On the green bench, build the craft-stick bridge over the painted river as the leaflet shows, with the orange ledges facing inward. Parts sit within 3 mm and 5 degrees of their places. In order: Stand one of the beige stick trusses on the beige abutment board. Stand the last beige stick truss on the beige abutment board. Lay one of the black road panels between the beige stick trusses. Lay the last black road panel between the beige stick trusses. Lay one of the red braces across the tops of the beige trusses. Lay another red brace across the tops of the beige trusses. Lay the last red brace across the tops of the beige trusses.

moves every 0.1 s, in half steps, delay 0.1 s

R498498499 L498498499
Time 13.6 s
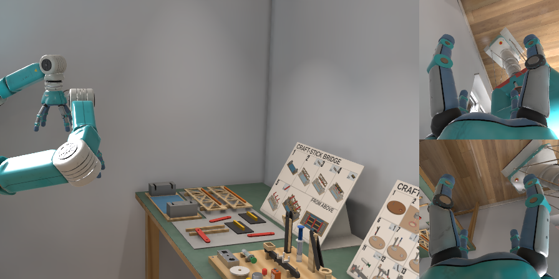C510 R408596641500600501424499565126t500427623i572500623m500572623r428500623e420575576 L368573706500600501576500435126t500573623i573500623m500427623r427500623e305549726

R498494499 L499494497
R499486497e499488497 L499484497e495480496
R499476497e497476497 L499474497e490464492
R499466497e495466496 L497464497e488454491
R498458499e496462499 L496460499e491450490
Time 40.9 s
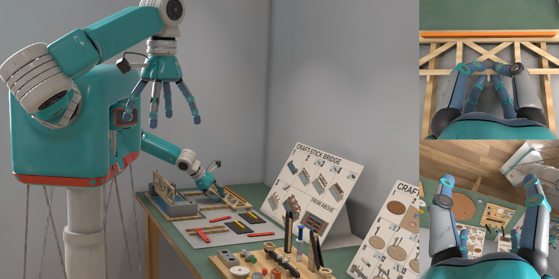C510 R479537518500600501513499599126t500427623i572500623m500572623r428500623e429514474 L516652765564574521573451452014t500515623i515500623m500487623r488500623e416579753

L497494501t500478486i468500476m500529477r529500477
L498490499r527500478
L500482500t500486491i476500483m500520486r520500486
L500472500t500488492i477500485m500518488r519500488
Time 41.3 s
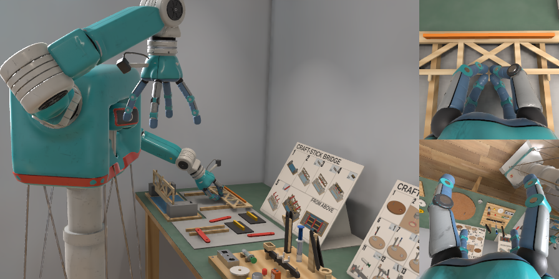C510 R479537518500600501513499599126t500427623i572500623m500572623r428500623e429514474 L516651766564574522573451452006t500510621i511500622m500491620r491500620e416579753

L500468500t500487492m500519488
L500476500
hold
hold
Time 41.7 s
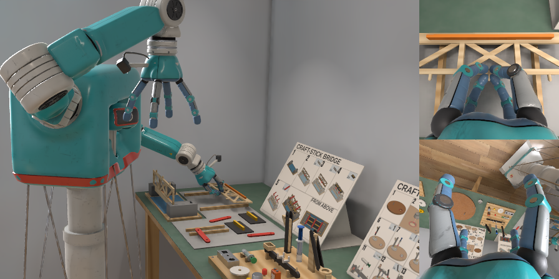C510 R479537518500600501513499599126t500427623i572500623m500572623r428500623e429514475 L516646766563574521573452452006t500511622i511500623m500491620r491500620e415576755

hold
L500478500
L498458499498496499500
L491438496489486496500
L485426494478472491500
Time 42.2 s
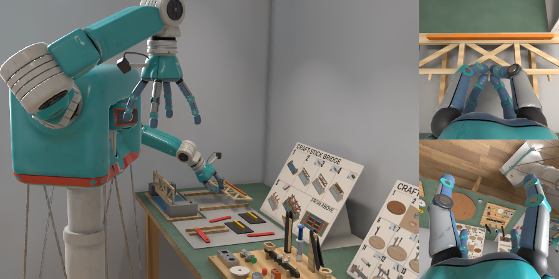C510 R479537518500600501513499599126t500427623i572500623m500572623r428500623e429514475 L516643766563574522573451452006t500511622i511500623m500491620r491500620e415574756

L478426491466460487500e459494495
L472434489459450484500e457510483
L470440488455446484500t500485490i474500481m500522485r521500486e458522475
L470442488455444484500t500483488i472500478m500524482r524500483e462528470
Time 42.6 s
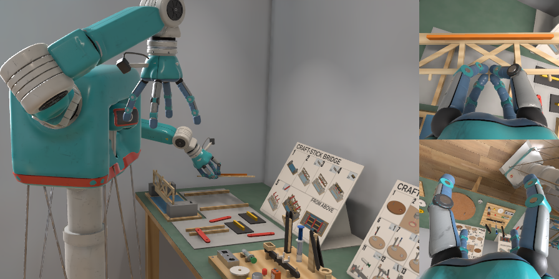C510 R479537518500600501513499599126t500427623i572500623m500572623r428500623e429515475 L511628764563574522577438487006t500511622i511500623m500491620r491500620e406573755

L472444489457444483500t500481486i469500475m500527479r527500480e467530468
L472446489457444483500e473532466
L469452490455446484500
L471456491455446484500r526500480
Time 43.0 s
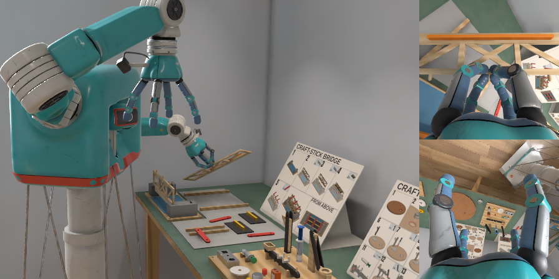C510 R479537518500600501513499599126t500427623i572500623m500572623r428500623e429514475 L505616762563574523564434540006t500511622i511500623m500491620r491500620e399579748

L471464493457444483500
L471470493457444483500
L471478493456444485500
L470484495456444485500
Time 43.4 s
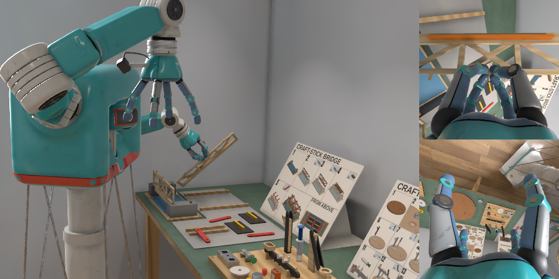C510 R479537518500600501513499599126t500427623i572500623m500572623r428500623e429514474 L498609760562575524531449580006t500511622i511500623m500491620r491500620e396587740

L470492499456444485500
L470498499456444485500
L468504498456442485500
L468510500458442486500e503532448
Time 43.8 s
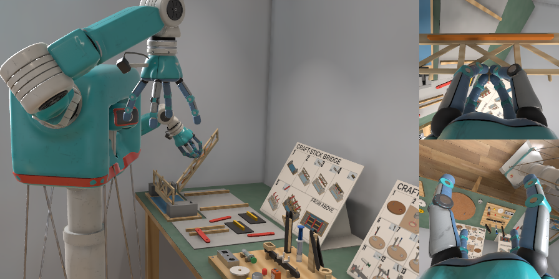C510 R479537518500600501513499599126t500427623i572500623m500572623r428500623e429514475 L492607759560577523489479597006t500511622i511500623m500491620r491500620e396596729

L470514501458444486500e503530448
L470516501459444484500e508528447
L470518501458444486500
L470518501458444486500
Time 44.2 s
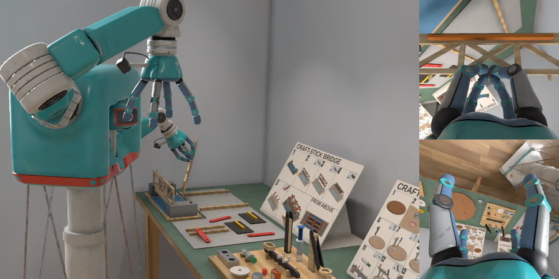C510 R479537518500600501513499599126t500427623i572500623m500572623r428500623e429514475 L486610759558578524453508588006t500511622i511500623m500491620r491500620e397603717

L470520499465450486500
L470522495471460486500
L475522488485476490500t500483488i472500477m500524483r523500484
L482522486495490491500t500487491i477500483m499519488r518500489
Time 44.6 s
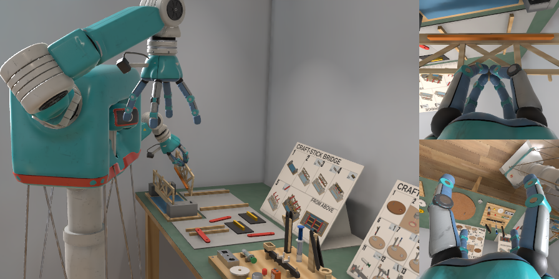C510 R479537518500600501513499599126t500427623i572500623m500572623r428500623e429515475 L479616759558578523426538555006t500511622i511500623m500491620r491500620e399607705

L490512492
L495502496501500498500
hold
L500498500
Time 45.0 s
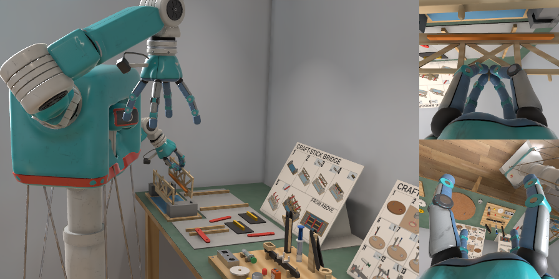C510 R479537518500600501513499599126t500427623i572500623m500572623r428500623e429515475 L477619757559577524425543550006t500511622i511500623m500491620r491500620e397608699

hold
L498502499500502496500
L496508494500504494500
L495510491500504494500
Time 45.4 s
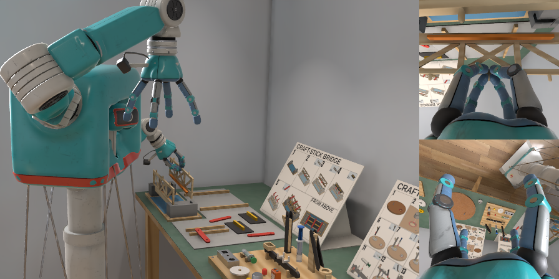C510 R479537518500600501513499599126t500427623i572500623m500572623r428500623e429515475 L476620757561575523426544551006t500511622i511500623m500491620r491500620e397608698

L497506490
L500504489
L501502487
L500502489502500501500
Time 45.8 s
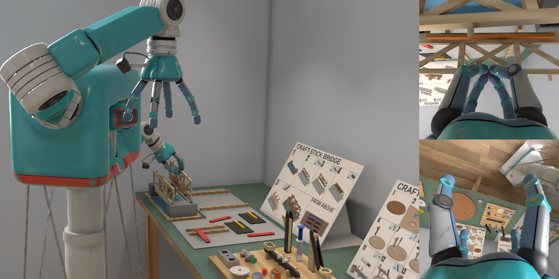C510 R479537518500600501513499599126t500427623i572500623m500572623r428500623e429515475 L476622754563574523428546552006t500511622i511500623m500491620r491500620e395607694

L499506491m499519488
L501512492502500501500m499519488
L503516493i476500482m499519488
L502510490m499519488
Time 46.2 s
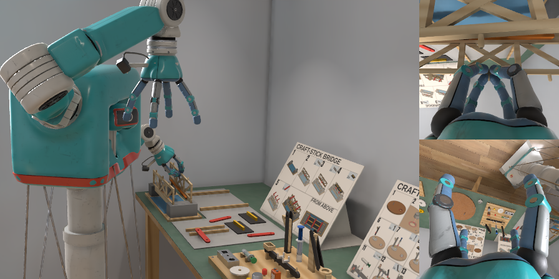C510 R479537518500600501513499599126t500427623i572500623m500572623r428500623e429515475 L476624752563574524428545553006t500511622i511500623m500491620r491500620e395608691

L500504489500498500500
L501502492
L502502494498498499500
L499510502493500497500
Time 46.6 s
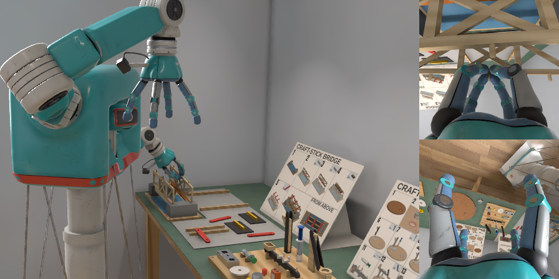C510 R479537518500600501513499599126t500427623i572500623m500572623r428500623e429515475 L477626750563574524427545552006t500511622i511500623m500491620r491500620e396608688

L497516507489502496500
L498512506491502496500t500485490i473500479m499521486r520500487
Lt500483488i471500476m499524483r523500484
Lt500481486i469500472m499527479r526500481
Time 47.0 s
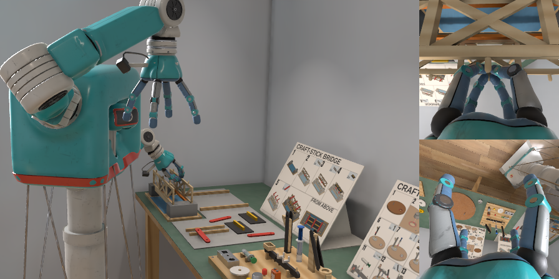C510 R479537518500600501513499599126t500427623i572500623m500572623r428500623e429515475 L477629751565574520429550549006t500511621i511500623m500491620r491500620e395608689

Lm499527479
Lt500485490i475500481m499521486r520500487
Lt500495497i490500495m500508496r507500496
Lt500501500i501500500m500499500r499500500
Lt500502500i502500500m500498500r498500500
Lt500504500i504500500m500497500r497500500
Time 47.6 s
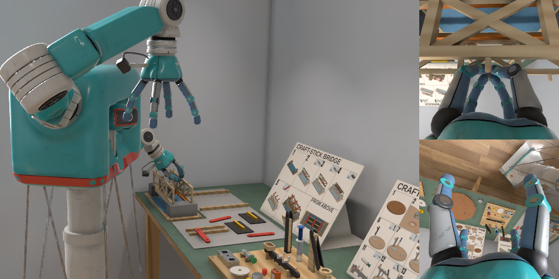C510 R479537518500600501513499599126t500427623i572500623m500572623r428500623e429515475 L477629751565574520429550549007t500511622i511500623m500490621r490500620e395608689

Lt500505500i505500500m500496500r496500500
Lt500507501i511500500m500491501r491500501
Lt500506501i509500500m500489502r489500502
Lt500505501i506500500m500488503r488500503
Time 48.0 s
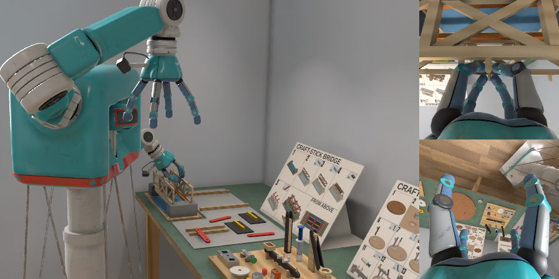C510 R479537518500600501513499599126t500427623i572500623m500572623r428500623e429515475 L477629751565574519429549550016t500516622i516500623m500486620r486500620e395608689

Lt500503501m500495502r495500502
Lm500499501r500500501
hold
hold
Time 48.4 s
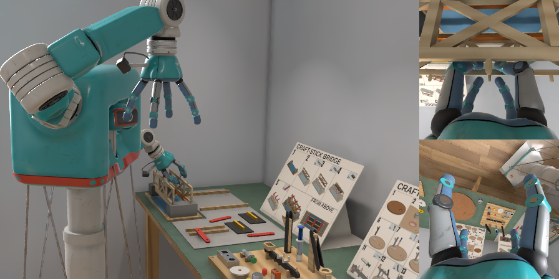C510 R479537518500600501513499599126t500427623i572500623m500572623r428500623e429515475 L477629751565574519429549549031t500521623i522500623m500477623r477500623e395608689

L497496501m500501500
L497492501t500505500i504500500m500496500r496500500
L493478497t500513500i513500500m500488500r487500500
L490464494502502501500t500521500i521500500m500479500r479500500
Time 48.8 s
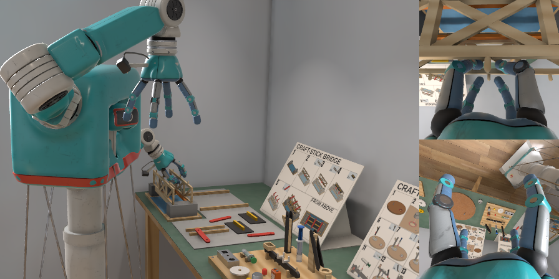C510 R479537518500600501513499599126t500427623i572500623m500572623r428500623e429515475 L476628751565574519429549550034t500524623i523500623m500476623r477500623e395608689

L495452485509514506500t500525500i526500500m500474500r474500500
L508452473518528514500t500522500i524500500m500476500r476500500
L526468461530546522500
L545484451539560526500
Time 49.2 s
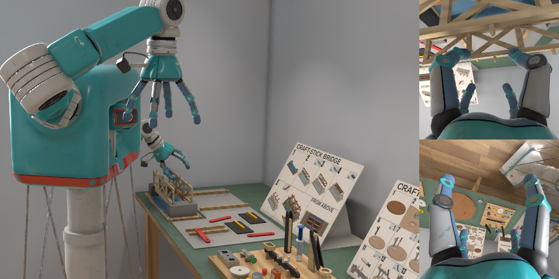C510 R479537518500600501513499599126t500427623i572500623m500572623r428500623e429515475 L476619747562576518434539564087t500551624i550500623m500450624r451500624e393607693

L565492448542572529500e523496580
L578494449544576530500e546496602
L576494448544578530500e558492604
L565494444542580529500
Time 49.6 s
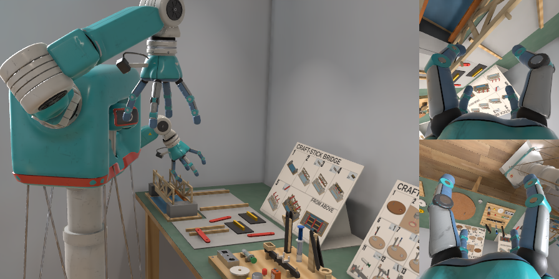C510 R479537518500600501513499599126t500427623i572500623m500572623r428500623e429514475 L491618736553584513474501597096t500555623i555500623m500445623r445500623e398606709

L550494438538582528500
L541494434536584529500
L543494433534584528500
L549492435532586528500e606438602
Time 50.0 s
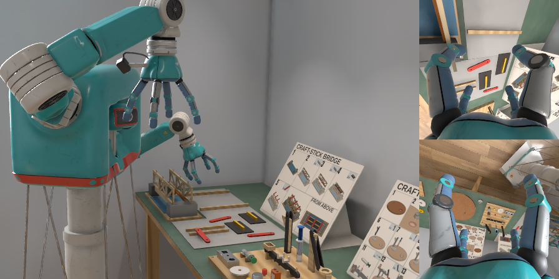C510 R479537518501600501513499599126t500427623i572500623m500572623r428500623e429514474 L500618724543590510529475592096t500555623i555500623m500445623r445500623e412602728

L553492437528586526500e624398622
L553496441527588525500e634392596
L552504445522588526500e624428540
L552512445518588526500
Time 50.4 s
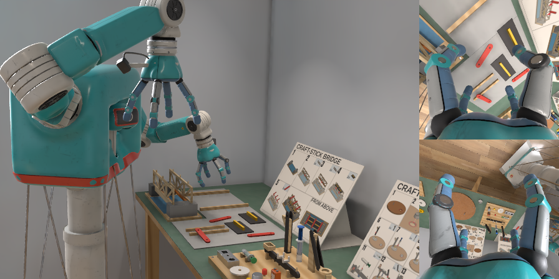C510 R479537518500600501513499599126t500427623i572500623m500572623r428500623e429514474 L510617710531595509582469547096t500555623i555500623m500445623r445500623e438584749

L548528450514590525500
L543544457511592521500
L539554460505594519500
L538554459503594519500
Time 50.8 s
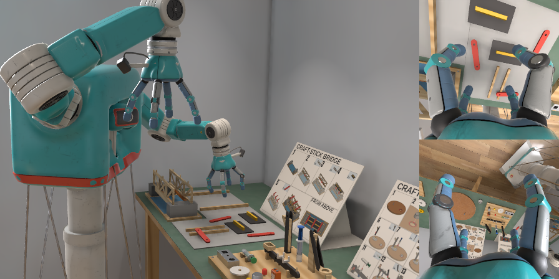C510 R479537518500600501513499599126t500427623i572500623m500572623r428500623e429515475 L520624700518598505597483481096t500555623i555500623m500445623r445500623e458578748

L537552461502590516500
L534548464502582516500e550506459
L527540470501568513500e541508460
L522532476500556511500
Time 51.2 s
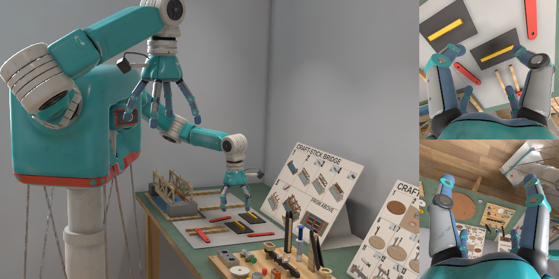C510 R479537518500600501513499599126t500427623i572500623m500572623r428500623e429514475 L529637690505600500561497421096t500555623i555500623m500445623r445500623e471578740

L515522482500542506500
L511512489500528504500
L504504495501514503500
L501498498500504500500
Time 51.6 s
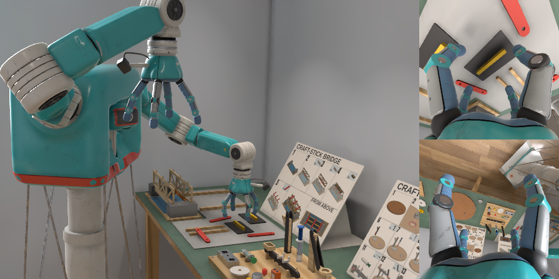C510 R479537518500600501513499599126t500427623i572500623m500572623r428500623e429514474 L532642687500600500539500408096t500555623i555500623m500445623r445500623e477579734

hold
hold
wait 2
Lt500501500i502500500m500499500r497500500
Lt500506501i509500499m500495501r487500499
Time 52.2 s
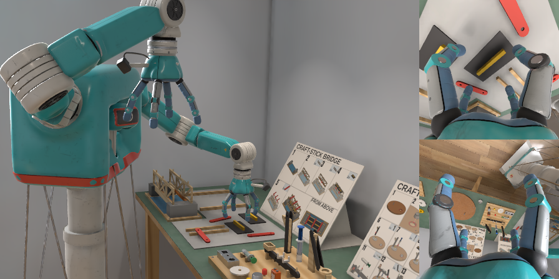C510 R479537518500600501513499599126t500427623i572500623m500572623r428500623e429514474 L532642687500600500537500407096t500555623i555500623m500445623r445500623e477579734

Lt500512501i528500494m500488501r475500495
Lt500515500i531500491m500485500r468500490
Lt500511499i528500489m500488499r471500487
Lt500507499i517500491m500493499r481500489
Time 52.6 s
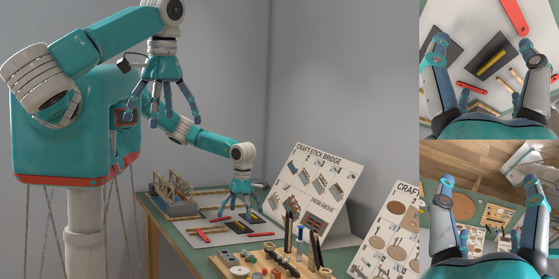C510 R479537518500600501513499599126t500427623i572500623m500572623r428500623e429514474 L532642687500600500537500407123t500568624i581500618m500432624r418500618e477579734

Li509500494r490500493
Li506500496
hold
L498500499t500491500m500509500
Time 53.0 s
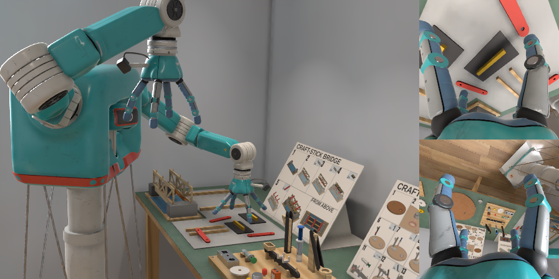C510 R479537518500600501513499599126t500427623i572500623m500572623r428500623e429514474 L532642687500600500537500407126t500573623i593500611m500427623r404500609e477579734

L498504499t500488500m500512500
L498508499t500489500m500511500
L496512500t500491499m500510499
L496516500t500493500m500504500
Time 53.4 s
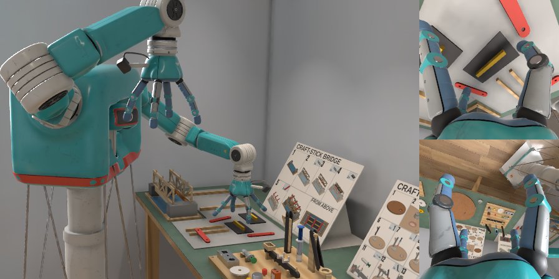C510 R479537518500600501513499599126t500427623i572500623m500572623r428500623e429514474 L532644686500600499537500407110t500562624i594500610m500438624r404500609e477579734

L496516500m500504500
L498516499t500503500m500504500
L498514499t500498501i499500500m500513501r502500501
L498512499t500500499i502500498m500501500r500500499
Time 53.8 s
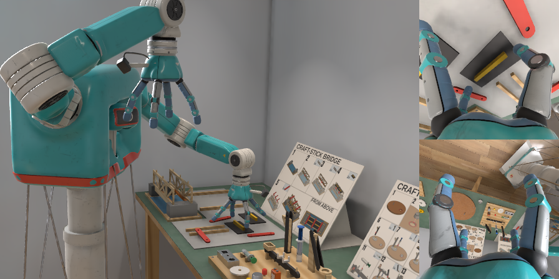C510 R479537518500600501513499599126t500427623i572500623m500572623r428500623e429514474 L531648686500600500537500407099t500557624i594500610m500445623r404500609e476581733

L497510501t500493500i501500499m500508500r500500499
L497508501t500499499i503500497m500495499r497500497
L498506499i503500497r497500497
L500502500
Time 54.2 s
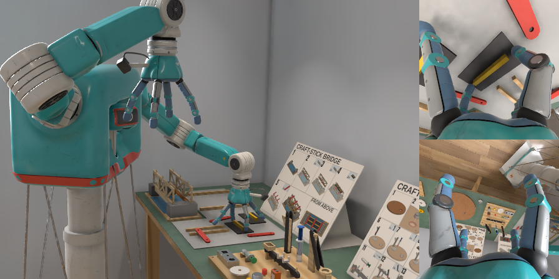C510 R479537518500600501513499599126t500427623i572500623m500572623r428500623e429514474 L531651686500600500537500407089t500553623i593500612m500450624r408500612e476582732

L499500502
hold
hold
L498496499t500490500m500509500r496500496
Lt500487500m500512500
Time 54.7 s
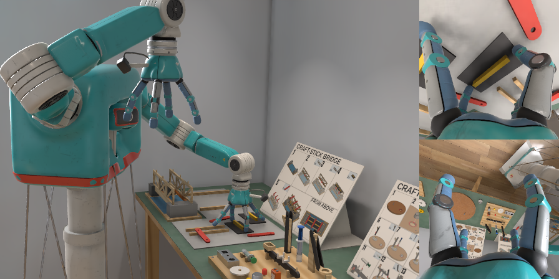C510 R479537518500600501513499599126t500427623i572500623m500572623r428500623e429514474 L531652687500600500537500407096t500555623i592500612m500445623r408500612e476582732

Lt500492500m500508500
Lt500499500m500505500r496500497
Lt500495499i501500499m500511499r499500499
Lt500488498i498500501m500519497r502500502
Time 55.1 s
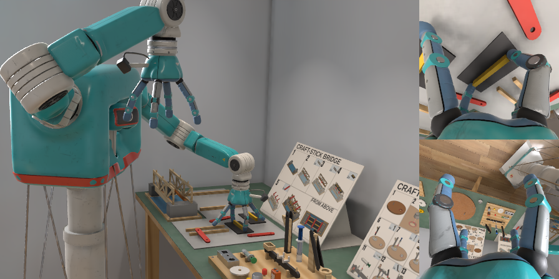C510 R479537518500600501513499599126t500427623i572500623m500572623r428500623e429514474 L531652686500600500537500407078t500546623i592500612m500454623r407500612e476582732

L500494500t500487498i496500503m500518497r506500504
L500490500t500483498i496500503m500522496r505500504
L500484500i498500502r505500504
L499478502t500483497i499500501r506500504
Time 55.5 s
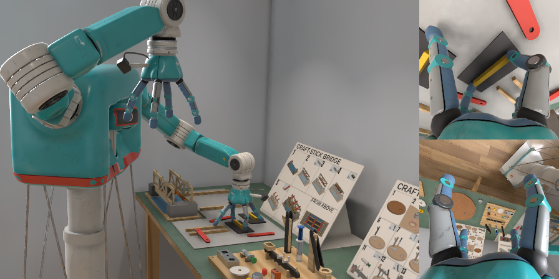C510 R479537518500600501513499599126t500427623i572500623m500572623r428500623e429514474 L531651686500600500537500407074t500544623i586500616m500456623r411500614e476582732

L499470502m500523495
L498464499
L498468499t500484497r503500502
L500482500i499500500r504500502
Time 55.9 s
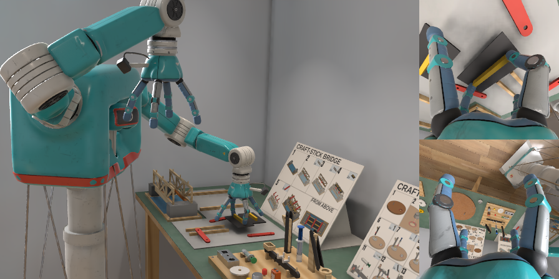C510 R479537518500600501513499599126t500427623i572500623m500572623r428500623e429514474 L531645686500600500537500407074t500544623i586500617m500456623r417500618e476580734

hold
hold
Lr502500501
L494490504r503500501
